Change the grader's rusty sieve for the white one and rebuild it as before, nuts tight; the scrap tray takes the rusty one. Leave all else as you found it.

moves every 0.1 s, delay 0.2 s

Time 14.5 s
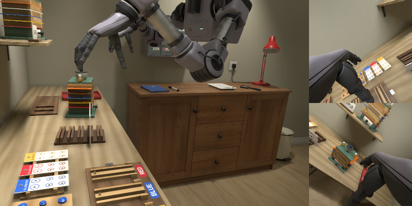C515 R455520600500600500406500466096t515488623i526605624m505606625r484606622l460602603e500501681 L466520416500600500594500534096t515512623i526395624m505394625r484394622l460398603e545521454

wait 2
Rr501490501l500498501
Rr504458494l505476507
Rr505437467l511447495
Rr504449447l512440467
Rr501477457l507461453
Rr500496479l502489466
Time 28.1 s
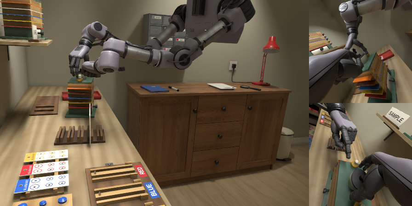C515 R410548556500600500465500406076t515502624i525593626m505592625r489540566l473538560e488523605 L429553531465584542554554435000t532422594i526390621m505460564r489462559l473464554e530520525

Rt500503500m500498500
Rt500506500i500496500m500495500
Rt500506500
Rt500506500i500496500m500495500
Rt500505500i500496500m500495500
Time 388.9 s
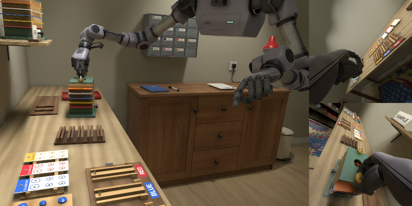C515 R408552574499600501505501400029t515525625i522569626m505569625r489540566l473538559e479505626 L572545412490585449582536544000t532422594i526390621m505460564r489462559l473464554e657532496

R501498499500479499500t500502499i500498499m500499499
R501499500t500511497i500496499m500497499r500500498l500500499
R501500500500500499500t501517495i499492498m500492498r500500497l500500497
R500500500500513500500t501514496i499493498m500495498
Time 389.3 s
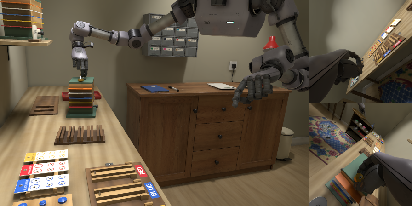C515 R408552573499600500543500410023t515528624i522566625m505566625r489540565l473538558e473503611 L572545412490585449582536544000t532422594i526390621m505460564r489462559l473464554e657532496

R500500500501534500500t502515496i499493498m500495498r500500497
R500500499501548500500t502513496i500494498m500497498r500500497l500500498
R500500499499552500500t503514496i499493498m500495498l500500498
R500500498499552501500t503517495i499491498m500494498r500500497l500500498
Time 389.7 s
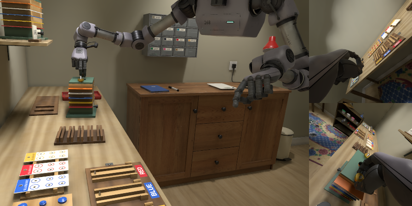C515 R408552573500600502502502400022t514529624i522566625m505565624r489541562l473538556e479506626 L572545412490586449582536544000t532422594i526390621m505460564r489462559l473464554e657532496

R500500497499550501500t503518495m500493498l500501498
R500500497499550501500r500501497l500501498
R499500497499553501500t503519494i499491497m500494498l500501498
R499500497500555501500r500501498l500501498
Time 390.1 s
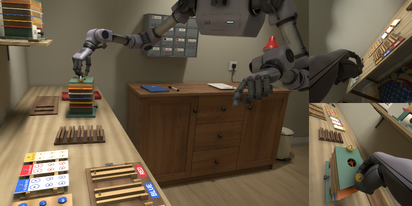C515 R408552573501600501432501427022t514528624i522565625m505565624r488541558l473539553e489508639 L572545412490586449582536544000t532422594i526390621m505460564r489462559l473464554e657532496

R498500498500557501500
R498500498500555501500
R498500498501556501500t505519494i499492498r500501499
R497500498501556500500t503513497i500495499m500496499
